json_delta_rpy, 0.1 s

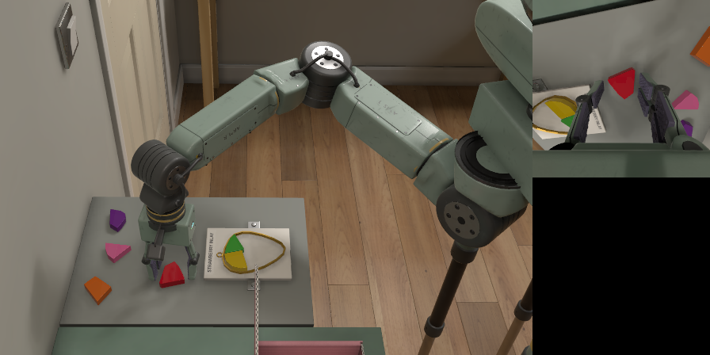R 733 -117 29, 0 0 -100, 92 -38 0, 56. Base. Camera 763 620 942, -19 -70 -69, -97 24 2

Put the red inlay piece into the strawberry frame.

{"arm": {"grip": 0.32}}
